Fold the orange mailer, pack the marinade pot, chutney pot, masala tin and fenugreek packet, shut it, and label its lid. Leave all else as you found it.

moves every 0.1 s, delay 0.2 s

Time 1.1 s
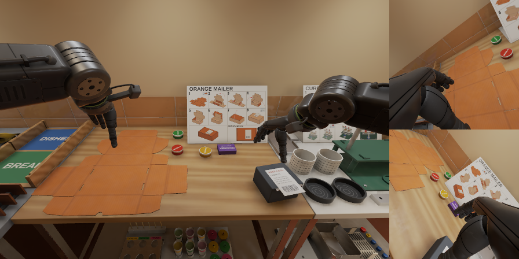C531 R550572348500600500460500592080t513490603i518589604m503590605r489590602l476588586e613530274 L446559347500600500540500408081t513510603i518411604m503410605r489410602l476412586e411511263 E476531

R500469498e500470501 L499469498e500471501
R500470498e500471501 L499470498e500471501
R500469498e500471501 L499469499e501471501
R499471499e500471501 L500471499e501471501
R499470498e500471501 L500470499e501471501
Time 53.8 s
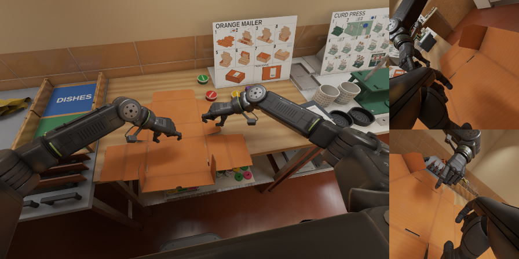C554 R517637360463593497407463508020t513517592i514562591m505537559r492534552l483533548e589590298 L477638336501600501401501489043t513499600i512423600m505463563r492467555l482468550e403585282 E490554

R511529510500499504500r500500501l500500501 L504544496
R502527506501498503500 L500531497
R494523502 L500517498
R485518500501499501500
R479513498
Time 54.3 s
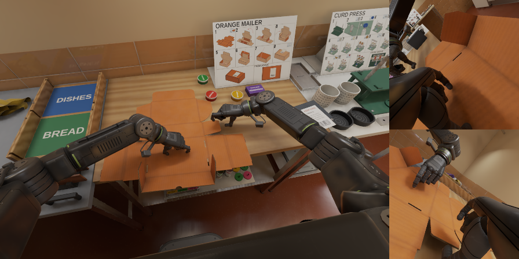C554 R523647365455589497411456508032t513509591i513570592m505537563r492534555l482533550e581595300 L481653334500600500401500489044t513499600i512423600m505463563r492467555l482468550e408592281 E490554

R478502498
R481489498e502497502 Li501500501
R485480498500499500500e508493502
R487475498501498500500e509491503
R483475497501496501500
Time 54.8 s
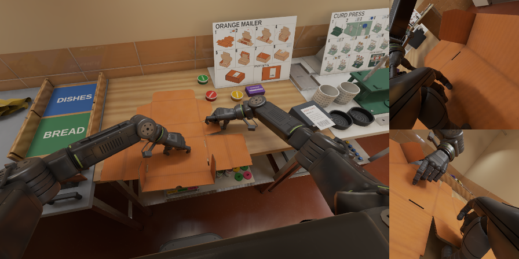C554 R516649365455589497411455507032t513509591i513570592m505537563r492534555l482533550e578595302 L481653334500600500401500489044t512499599i512422600m505463563r492467555l482468550e408592282 E490554

R480475496502495501500 Li501500501
R475478495502493501500
R470481494503492500500 Lt501499501
R465487496503492500500t500501500
R461493498502494500500
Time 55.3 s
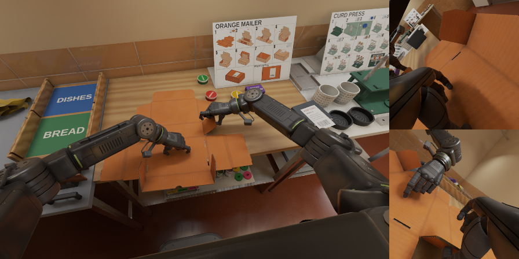C554 R509640364455589496411455501032t513508591i513570592m505537563r492534555l482533550e578593304 L481653334500600501401500489044t512499600i513423600m505463563r492467555l482468550e408592282 E490554

R460504500 Lt501499500
R463515501501498500500
R470525500
R477531499
R485530498
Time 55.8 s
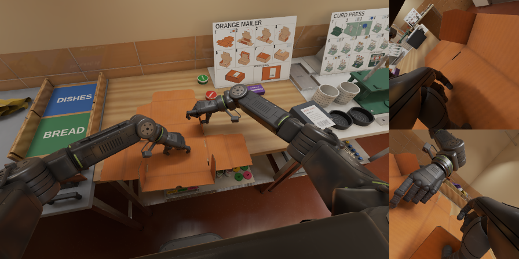C554 R495640364455589495411455494031t513509591i513570592m505537563r492534555l482533550e568595307 L481653334500600501401500489043t513499600i513422601m505463563r492467555l482468550e408592282 E490554

R490525498
R495517499500500500500
hold
hold
hold
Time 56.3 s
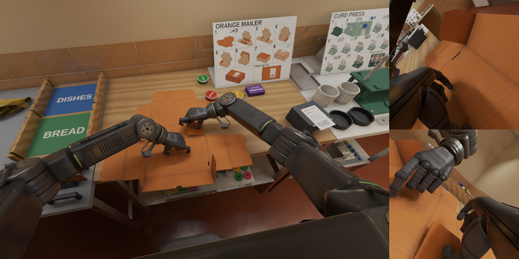C554 R490650363455589495411455493031t513510591i513570592m505537563r492534555l482533550e560597307 L481653334500600501401500489043t513499600i513422601m505463563r492467555l482468550e408592282 E490554

Rt500499500
hold
hold
R505482500500501497500t500498500e518491503 L499494499e497495502
R511463499500501494500e536483504 L496482500t500498498i500503497e492490502
R521448496501503489500e553472504 L484473505500498496500t500495494i500505494e483487497
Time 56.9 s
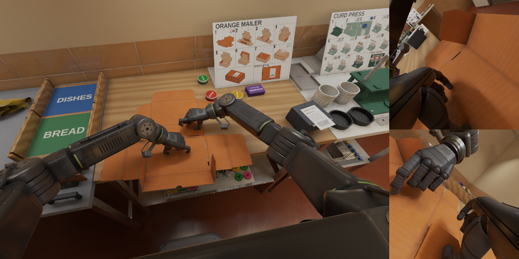C554 R490650363456590495411456494031t513509591i513570592m505537563r492534555l482533550e560597307 L481653334500600500401500489043t512498600i512422601m505463563r492467555l482468550e408592282 E490554

R526445489501505485500t499497502i500503503e556467502 L470469510501496492500i500505494
R520456478501504482500t500493508i500506508 L454473515501494488500t500496495i500504494
R506470468501502482500t500495508 L442478520501493485500t500499501i500502500
R487486459501499483500i500504505 L435482524501492483500t500495500i500505499m500500498r500499499l501499499
R472499453501497484500t500499502 L431485526501491482500t500498498i500501500m500500499r500499500l501500500
